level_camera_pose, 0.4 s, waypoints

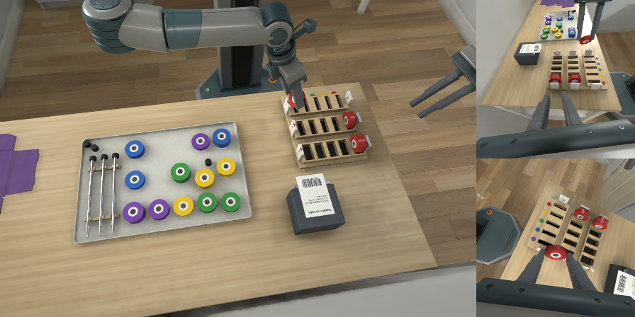R 175 662 517, 35 94 0, 37 -14 -92, 54. L 499 620 450, -63 74 -22, -32 0 95, 28. Base. Camera 786, 2 90 43, 100 -2 0
R544665379535594500537486408054 L625655363437574478468500595028 B500500500

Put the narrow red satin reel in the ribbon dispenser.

R581671392570570510516498401044
